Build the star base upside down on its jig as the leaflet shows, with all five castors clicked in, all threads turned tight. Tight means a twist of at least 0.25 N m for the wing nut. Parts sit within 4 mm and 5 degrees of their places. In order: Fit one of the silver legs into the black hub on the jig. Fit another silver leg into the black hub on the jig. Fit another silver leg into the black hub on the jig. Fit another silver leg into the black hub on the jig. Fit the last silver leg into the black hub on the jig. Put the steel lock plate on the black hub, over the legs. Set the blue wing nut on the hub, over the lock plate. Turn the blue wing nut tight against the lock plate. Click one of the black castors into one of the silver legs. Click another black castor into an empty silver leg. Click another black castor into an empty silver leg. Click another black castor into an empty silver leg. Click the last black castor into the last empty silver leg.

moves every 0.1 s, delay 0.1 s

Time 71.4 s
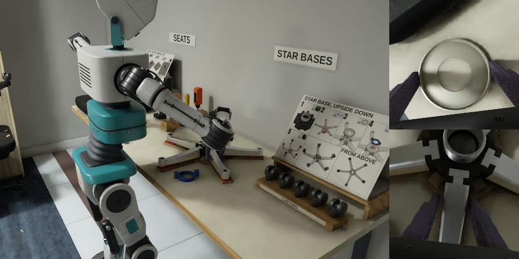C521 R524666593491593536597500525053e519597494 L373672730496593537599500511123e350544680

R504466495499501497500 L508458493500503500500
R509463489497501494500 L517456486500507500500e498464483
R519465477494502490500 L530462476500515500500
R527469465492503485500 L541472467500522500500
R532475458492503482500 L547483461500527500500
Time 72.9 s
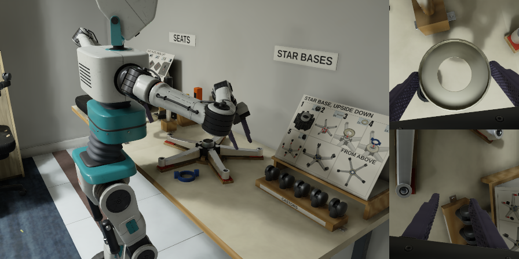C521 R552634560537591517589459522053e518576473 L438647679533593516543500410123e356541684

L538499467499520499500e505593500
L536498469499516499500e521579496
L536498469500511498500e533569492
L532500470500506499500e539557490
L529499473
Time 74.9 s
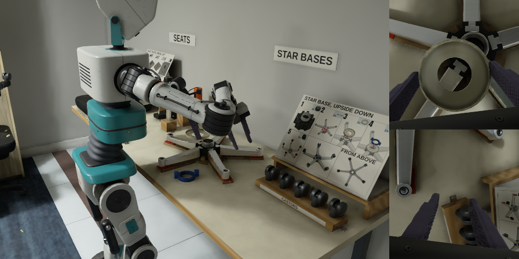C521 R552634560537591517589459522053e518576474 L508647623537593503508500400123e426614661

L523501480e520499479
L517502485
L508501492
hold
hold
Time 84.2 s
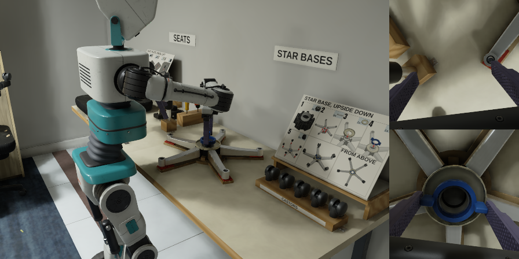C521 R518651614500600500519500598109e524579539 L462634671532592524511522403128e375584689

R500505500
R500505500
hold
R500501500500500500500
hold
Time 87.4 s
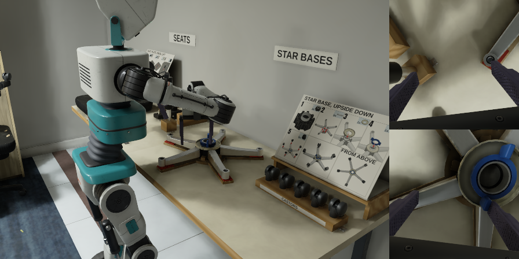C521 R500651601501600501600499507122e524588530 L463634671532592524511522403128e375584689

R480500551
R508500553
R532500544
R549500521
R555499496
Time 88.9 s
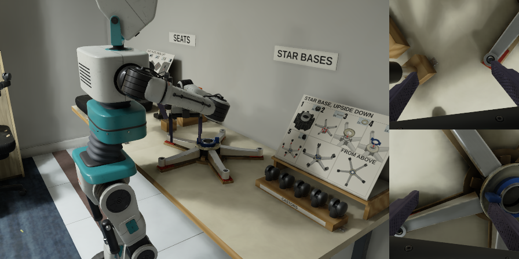C521 R489651610500600500600500507122e520589542 L462634671532592524511522403128e375584689

R540499534
R554499511
R552500483e513498476
R540500461
R514500449
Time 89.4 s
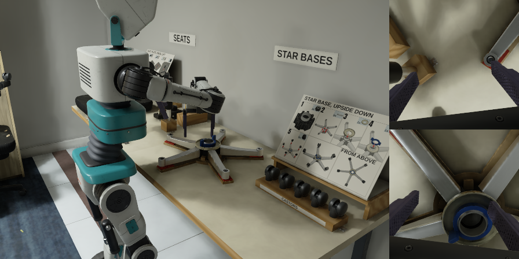C521 R509651623499600499600501507122e519584548 L462634671532592524511521403128e375584689

R488500447
R464500461
R450500481
R455501504
R468501519
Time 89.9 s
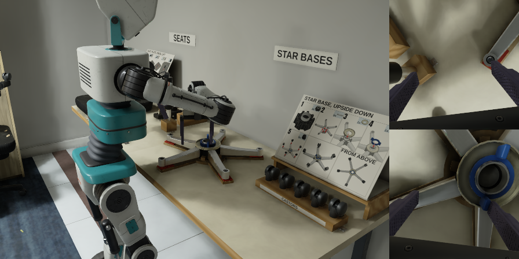C521 R501650601500600501600500507122e524588529 L463634671532592524511522403128e375584689

R482500521
R493500515
R509500504
R526500496
R542500495
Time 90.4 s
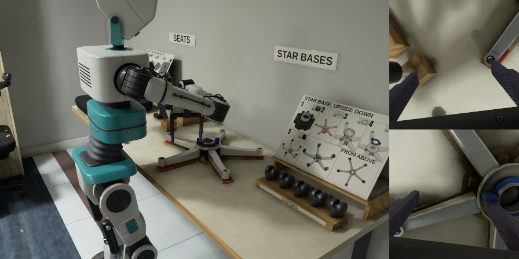C521 R493651608500600500600500507122e521589538 L462634671532592524511522403128e375584689

R551500498
R548499503
R538501507
R520507515
R504512521
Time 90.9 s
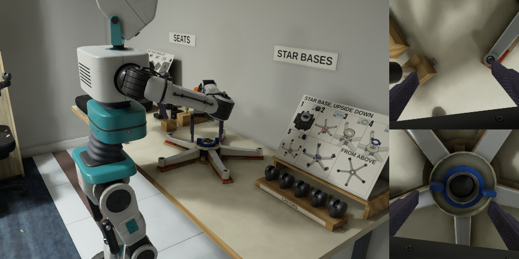C521 R517651609499600500600501507122e524585534 L463634671532592524511522403128e375584689

R498509514
hold
R500500500
hold
R500500500500500500460
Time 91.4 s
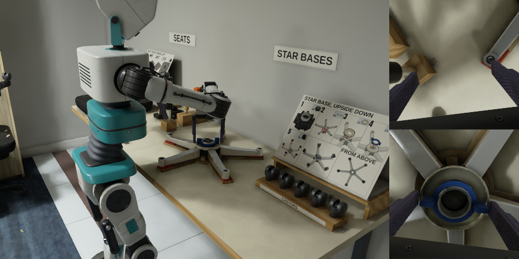C521 R518654614500600500600500507122e522585540 L463634671532592524511522403128e375584689

R500500500500500500460
R500500500500500500460
R500500500500500500460
R500500500500500500490
R500500500500500500490
R500500500500500500490
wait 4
R500500500500513500500
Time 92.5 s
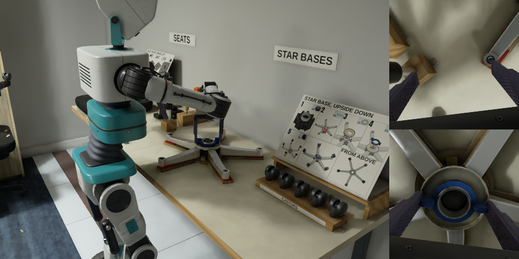C521 R518654615500600500600500507109e522585540 L462634671532592524511522403128e375584689

R500501500500528500500
R500501500500541500500
R500501500500549500500
R500501500500552500500e495512500
R500501500500552500500
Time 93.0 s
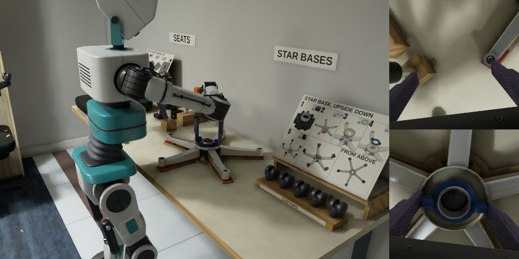C521 R518654615500600500587500451109e521588540 L462634671532592524511522403128e375584689

R500501500500552500500
R500501500500549500500
R500501500500530500500
R500501500500510500500
hold
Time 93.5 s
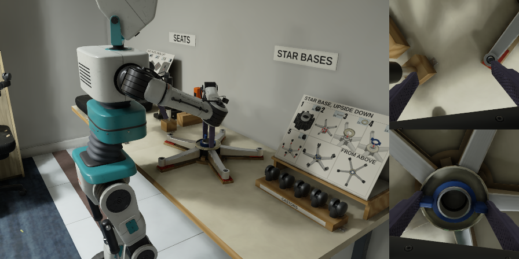C521 R518654614500600500519500402109e519593540 L462634671532592524511522403128e375584689

hold
R500500500500505500500
R500500500500509500500
R500501500500510500500
R500501500500511500500
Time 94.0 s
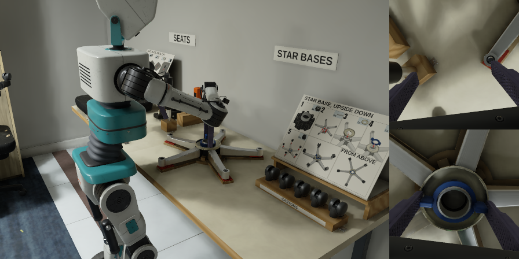C521 R518654614500600500511500401109e519593540 L462634671532592524511521403128e375584689

R500501500500511500500
R500501500500511500500
R500501500500511500500
R500501500500511500500
R500500500500511500500
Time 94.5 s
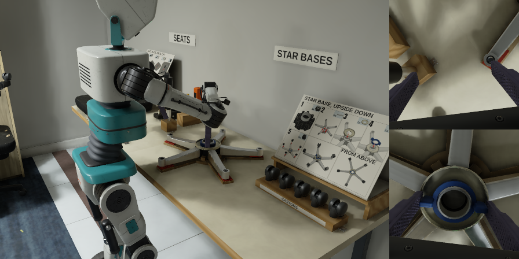C521 R518654614500600500490500401109e518594540 L462634671532592524511522403128e375584689

R500500500500511500500
R500500500500511500500
R500500500500511500500
R500500500500511500500
R500500500500511500500
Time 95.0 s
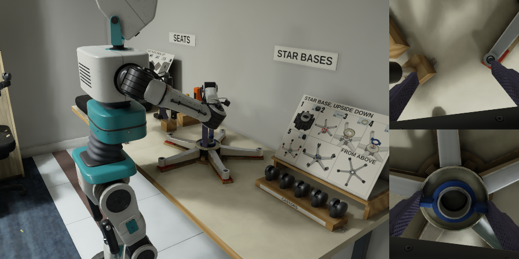C521 R518654614500600500469500405109e518595540 L462634671532592524511521403128e375584689

R500500500500512500500
R500500500500499500500
hold
hold
hold
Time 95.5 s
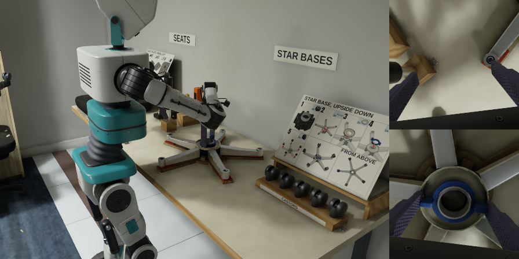C521 R518654614500600500463500407109e517596540 L462634671532592524511522403128e375584689

hold
R500500500500503500500
R500500500500506500500
R500500500500507500500
R500500500500507500500
hold
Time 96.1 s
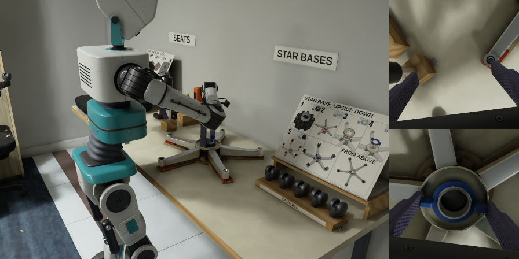C521 R518654614500600500460500408109e517596540 L463634671532592524511521403128e375584689

hold
hold
R500500500500506500513
hold
hold
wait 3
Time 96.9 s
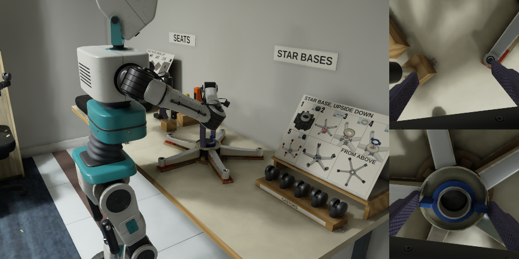C521 R518654614500600500457500410122e517596540 L462634671532592524511522403128e375584689

R500491501501502499500
R500475502502501498500
R500465509510500494500
R499465519521500488500
R497469524524500486500
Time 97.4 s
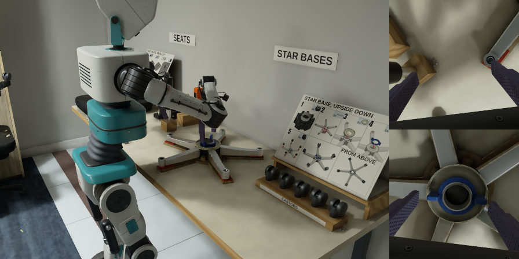C521 R518645616504600508455509411122e519594538 L462634671532592524511521403128e375584689

R495476524519500489500
R496485518512500493500
R499494508
R500499502
hold
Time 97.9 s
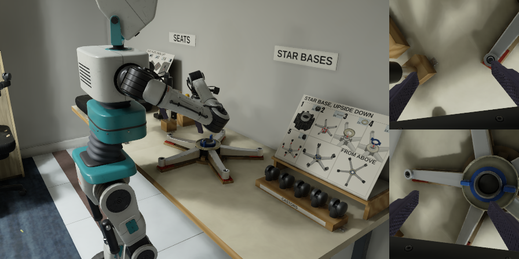C521 R516634626520591537459542419122e520596532 L462634671532592524511521403128e375584689

hold
B499500503
B497500512
B495500526
B492500539
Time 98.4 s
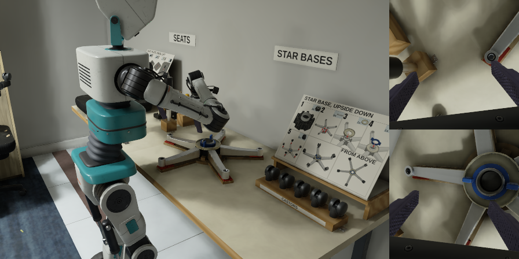C521 R514634629519591537461542418122e520596534 L459634671531592525513522403128e373584688

R499500501 L499500501 B490499550
B488499559
L499500500 B486499566
R499500500 B485499570
B485499572
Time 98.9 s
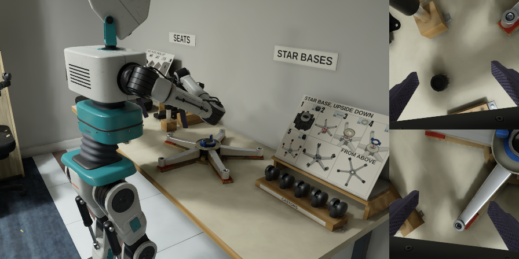C521 R491634645510591540480542411122e518596552 L428634675525592531534521408128e342584674

B486499571
L500500500 B487499568
B487499563
B489500555
B491500544
